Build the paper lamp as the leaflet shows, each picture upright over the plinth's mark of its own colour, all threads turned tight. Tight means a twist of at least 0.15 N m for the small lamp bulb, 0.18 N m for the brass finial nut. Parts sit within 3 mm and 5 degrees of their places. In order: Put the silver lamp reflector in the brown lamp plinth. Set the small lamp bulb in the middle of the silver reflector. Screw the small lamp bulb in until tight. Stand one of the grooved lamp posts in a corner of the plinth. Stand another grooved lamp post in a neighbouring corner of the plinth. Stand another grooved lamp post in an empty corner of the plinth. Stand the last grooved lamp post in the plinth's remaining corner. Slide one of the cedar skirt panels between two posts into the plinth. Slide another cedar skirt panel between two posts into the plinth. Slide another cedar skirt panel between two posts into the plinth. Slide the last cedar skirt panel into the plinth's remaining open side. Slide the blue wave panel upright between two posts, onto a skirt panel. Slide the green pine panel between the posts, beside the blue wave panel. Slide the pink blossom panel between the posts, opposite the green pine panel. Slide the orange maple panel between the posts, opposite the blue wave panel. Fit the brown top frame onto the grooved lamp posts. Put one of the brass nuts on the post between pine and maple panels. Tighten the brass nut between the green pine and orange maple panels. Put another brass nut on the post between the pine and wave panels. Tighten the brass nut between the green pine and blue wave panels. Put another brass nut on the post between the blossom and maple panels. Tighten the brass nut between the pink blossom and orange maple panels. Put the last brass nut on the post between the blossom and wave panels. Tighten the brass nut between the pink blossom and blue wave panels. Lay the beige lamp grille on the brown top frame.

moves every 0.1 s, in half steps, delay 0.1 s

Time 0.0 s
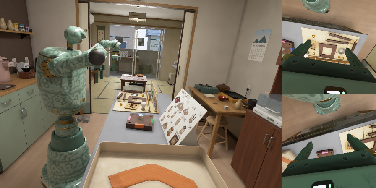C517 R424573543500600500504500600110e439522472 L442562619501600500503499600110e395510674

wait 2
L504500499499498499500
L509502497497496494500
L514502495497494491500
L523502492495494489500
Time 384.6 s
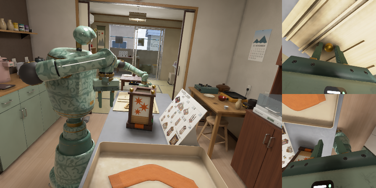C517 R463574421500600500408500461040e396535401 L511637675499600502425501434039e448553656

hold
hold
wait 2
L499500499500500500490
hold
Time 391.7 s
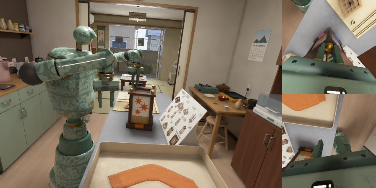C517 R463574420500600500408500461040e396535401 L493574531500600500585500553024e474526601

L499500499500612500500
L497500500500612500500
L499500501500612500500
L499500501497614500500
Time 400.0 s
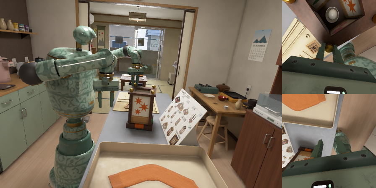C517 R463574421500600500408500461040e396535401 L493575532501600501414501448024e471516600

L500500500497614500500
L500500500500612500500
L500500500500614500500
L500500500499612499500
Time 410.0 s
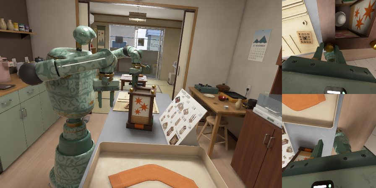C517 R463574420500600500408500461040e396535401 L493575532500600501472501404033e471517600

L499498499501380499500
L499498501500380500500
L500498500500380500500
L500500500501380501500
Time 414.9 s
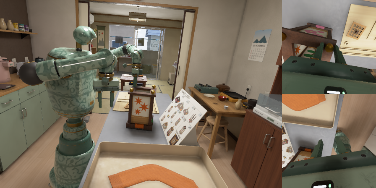C517 R463574420500600500408500461040e396536401 L494575531501600501498500600033e469513599

L498498504500380500500
L499498501500378500500
L499500501500378500500
L499500501500378500500
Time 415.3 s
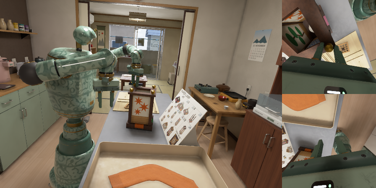C517 R463574420500600500408500461040e396536401 L493575532501600500422500562033e470514600

L499500501500380500500
L497500500500380500500
L497500500501380501500
L497498500501380501500
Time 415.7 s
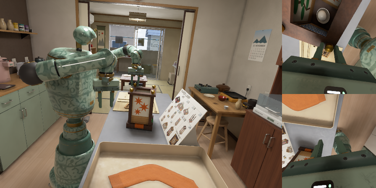C517 R463574420500600500408500461040e396536401 L493575532501600501402501480033e470515600

L499498501501380499500
L499498501501378499500
L497500500500380500500
L499500499500380500500
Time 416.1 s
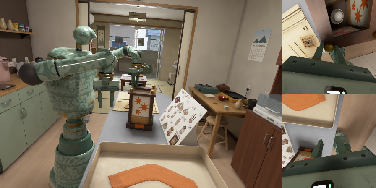C517 R463574420500600500408500461040e396536401 L493575532500600501452501412033e471516600

L499500499500378500500
L499498499501378501500e506516500
L500498500501380501500
L500500500500380500500
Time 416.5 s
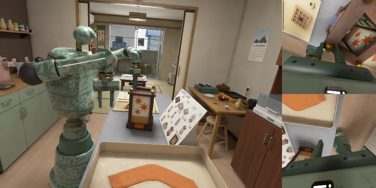C517 R463574420500600500408500461040e396535401 L493575531499600501537501407033e471518601

L500500500501380499500
L500500500501380501500
L500498500501378501500
L500498500500398500484
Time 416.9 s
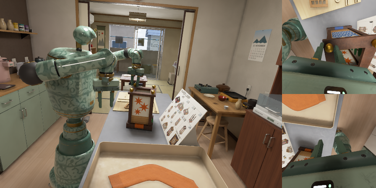C517 R463574420500600500408500461040e396535401 L493575531499600500595501468033e472521601

L499500501500442500500
hold
L500500500500498500500
L500500500500516500500
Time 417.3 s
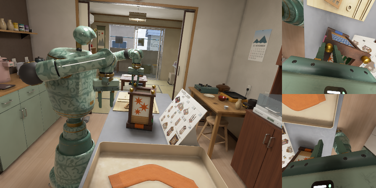C517 R463574420500600500408500461040e396535401 L493575531500600500600500504024e473523601

L497500500500560500500
L497500500500596500490
L497500500499612499500
L499500501499614499500
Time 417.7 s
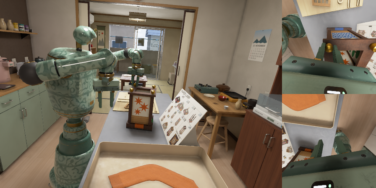C517 R463574421500600500408500461040e396535401 L493575531499600501591501458024e472521601

L499500501499614499500
L499500501499614499500
L499500501499614499500
L499500501499614499500
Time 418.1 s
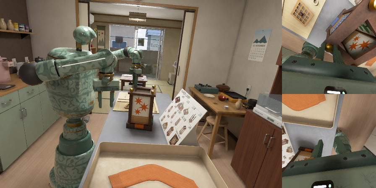C517 R463574420500600500408500461040e396535401 L493575531500600501530501405024e472519600

L499500501499614499500
L499500501497614500500
L499500501499614501500
L500500503499614501500
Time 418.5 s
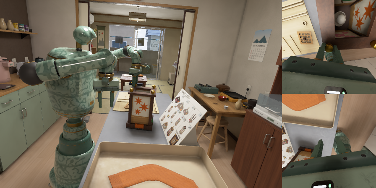C517 R463574420500600500408500461040e396535401 L493575532501600501450502413024e471517600

L500500503499612501500
L500500503497614500500
L499500501497616500500
L500500500500616500500
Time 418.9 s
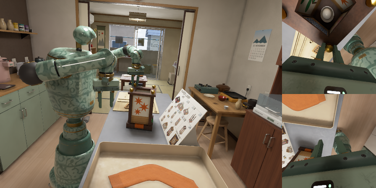C517 R463574420500600500408500461040e396535401 L493575532501600501403501477024e470515600

L500502500500614500500
L500502500500614500500
L500502500500614500500
L500502500499606499500
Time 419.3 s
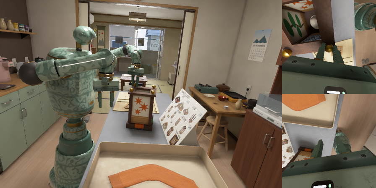C517 R463574420500600500408500461040e396535401 L493575532501600501416500555024e470514600

L500502500499586499500
L500500500500566500500
L500500500500560500500
L500500500500558500500
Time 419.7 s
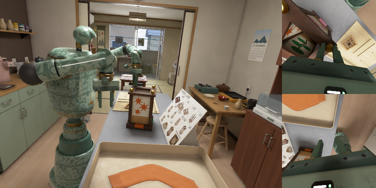C517 R463574420500600500408500461040e396535401 L493575532501600501461500592024e470513600

L499500499500558500500
L499500499499550501500
L500500500499530501500
hold
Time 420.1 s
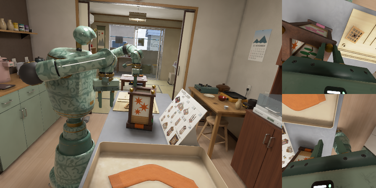C517 R463574421500600500408500461040e396535401 L493575532500600500497500600024e469513600

hold
L500500500499502499515
hold
hold
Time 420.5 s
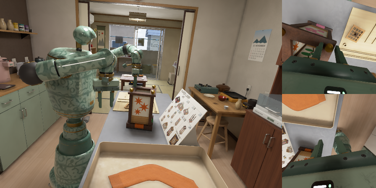C517 R463574420500600500408500461040e396535401 L493575532501600500499500600039e469513600

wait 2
L500498500500498500500
L500494500500494500500
L497478500500480500500
L497460503501466499493
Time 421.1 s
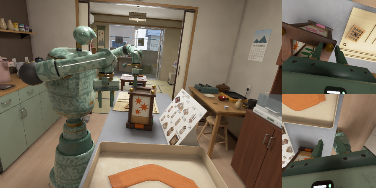C517 R463574420500600500408500461040e396535401 L494575532501600500497500600039e469513600

L497446517503464500500
L493442537500470500500
L491466561499488501500
L488502580500510500500
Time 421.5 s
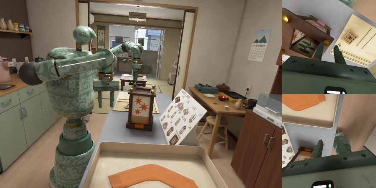C517 R463574420500600500408500461040e396535401 L493564536501600500473500596032e466507607

L488546586500520500500
L489578579500522500500
L491596572501522501500
L491604569501522501500
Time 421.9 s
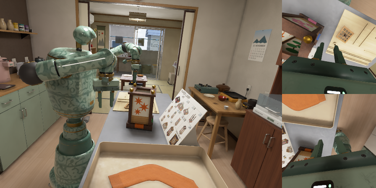C517 R463574421500600500408500461040e396535401 L491572551501600499484501599032e465511620

L488604569500520500500
L490602568500518500500
L488602566500520500500
L490604565500520500500
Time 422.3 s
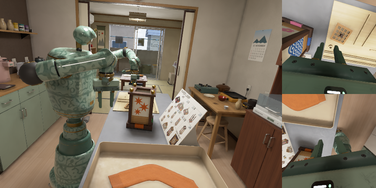C517 R463574421500600500408500461040e396535401 L489594566501600500499500600032e464523632

L491600563500518500500
L491594561500518500500
L492574549500514500500
L495548532501510499500
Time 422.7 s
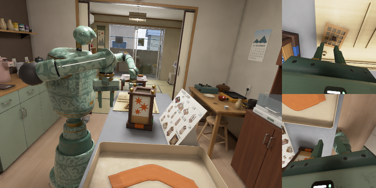C517 R463574421500600500408500461040e396535401 L487615579500600500513500599032e461534642

L497524517
L500508506
hold
hold
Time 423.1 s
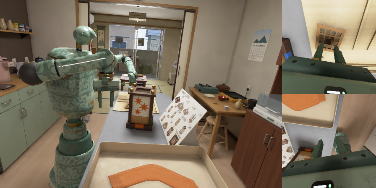C517 R463574420500600500408500461040e396535401 L486622584501600500518500598032e460537644

L500512500
L501528499
L501546499
L503554500
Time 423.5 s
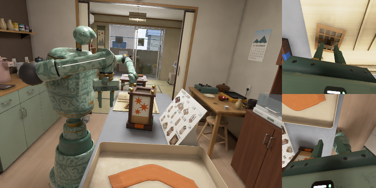C517 R463574420500600500408500461040e396535401 L486625584500600500518500598032e460538643

L503546500499500499500
L500528500
L499512499
hold
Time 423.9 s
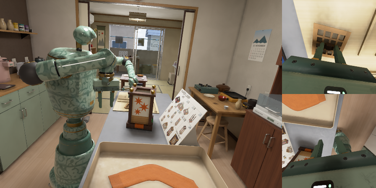C517 R463574421500600500408500461040e396535401 L487634583501600500518500598032e462543642

L500500500
hold
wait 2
L497498500500500500477
hold
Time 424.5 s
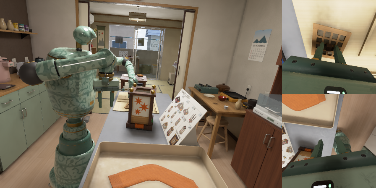C517 R463574420500600500408500461040e396535401 L487635583501600500518500598032e462544642

L500500500
hold
hold
L500500500500500500493
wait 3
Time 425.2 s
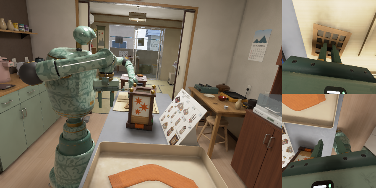C517 R463574420500600500408500461040e396535401 L487635583501600500518500598015e462544642

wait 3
L500490500
L500476497499500501500
L503448492499496501500
L506422483500488500500
L506404472500480500500
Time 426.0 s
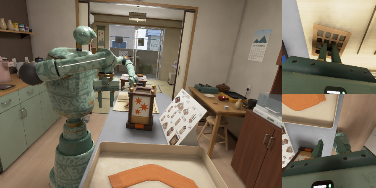C517 R463574421500600500408500461040e396535401 L487630583501600499517501599015e461541642

L508392462501476501500e505440482
L512386458501472501500
L514384457501470501500
L513388455500472500500
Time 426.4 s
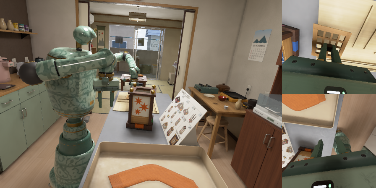C517 R463574420500600500408500461040e396535401 L490608575501600500500500600015e462530639

L513388455500472500500
L513386455499470501500
L513388455499470501500
L514392454500470500500
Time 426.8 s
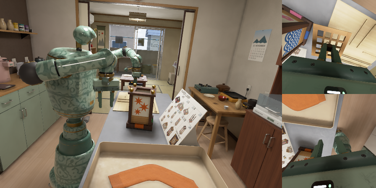C517 R463574420500600500408500461040e396535401 L492584566501600499478501598015e463518632

L515400449501466501500
L520422434500456500500
L525448416500444500500
L531474399500434500500
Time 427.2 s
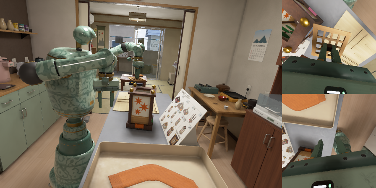C517 R463574421500600500408500461040e396535401 L496564555500600499453501588015e463508620

L535492389500426500500
L536502384500422500500
L536510386499424499500
L532520395500430497500
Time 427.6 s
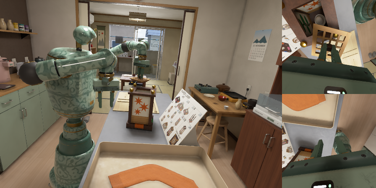C517 R463574420500600500408500461040e396535401 L503560532499600500416499554015e467508596

L528528413500442497500
L521530438499458499500
L514526468499476499500
L506514489
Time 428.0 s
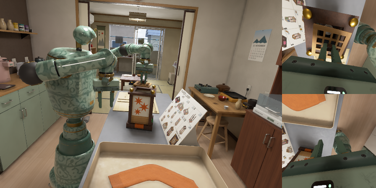C517 R463574420500600500408500461040e396535401 L508565514500600500401500514015e466515573

hold
L500500500
hold
hold
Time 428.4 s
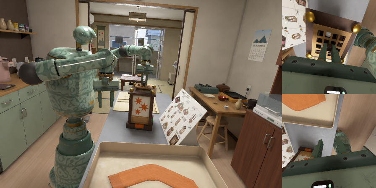C517 R463574420500600500408500461040e396535401 L509566512500600500401500510015e466516571

L499504501501498499500
L499506501
L499508501
L498508504
